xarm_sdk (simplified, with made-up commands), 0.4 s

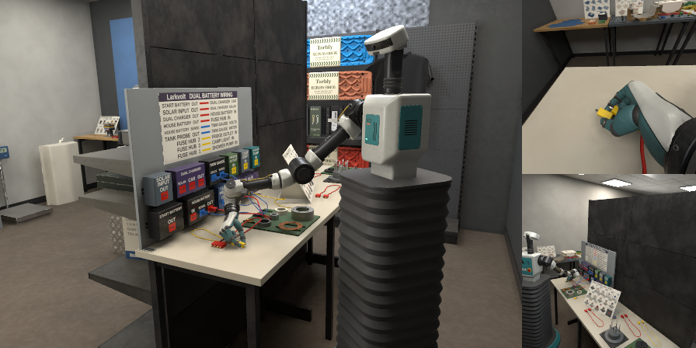R 537 -174 865, -34 55 -76, 85 53 0, 4, tips 15 31 124, 16 57 124, 6 44 64, -10 42 57, -22 41 52. Base. Camera 893 1199 1453, -30 -93 -21, -95 31 -2
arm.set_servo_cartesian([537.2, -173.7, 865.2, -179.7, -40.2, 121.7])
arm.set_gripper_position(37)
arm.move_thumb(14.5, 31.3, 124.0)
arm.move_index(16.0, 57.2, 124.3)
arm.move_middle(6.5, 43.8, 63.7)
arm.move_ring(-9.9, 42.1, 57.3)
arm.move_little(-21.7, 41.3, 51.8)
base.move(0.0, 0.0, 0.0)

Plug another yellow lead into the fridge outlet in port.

arm.set_servo_cartesian([535.3, -173.9, 884.8, -179.5, -40.6, 121.5])
arm.set_gripper_position(0)
arm.move_thumb(17.5, 53.1, 116.5)
arm.move_index(19.6, 40.0, 117.2)
arm.move_middle(6.5, 44.8, 63.1)
arm.move_ring(-9.9, 42.5, 56.3)
arm.move_little(-21.4, 41.7, 51.4)
